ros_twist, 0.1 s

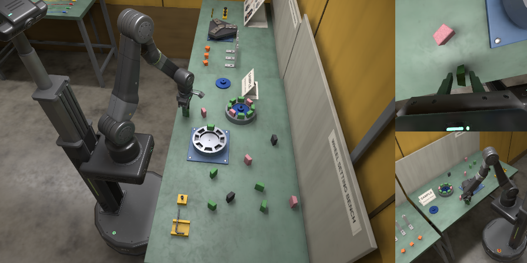R 316 289 900, 0 0 -100, -14 -99 0, 40. Base. Camera 508 -704 1949, -8 63 -77, 99 13 0

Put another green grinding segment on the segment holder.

twist: {linear: {x: 0.000, y: 0.001, z: -0.008}, angular: {x: -0.02, y: 0.01, z: 0.09}}
gripper: {position: 0.000}
cmd_vel: {linear: {x: 0.000, y: 0.000}, angular: {z: 0.00}}
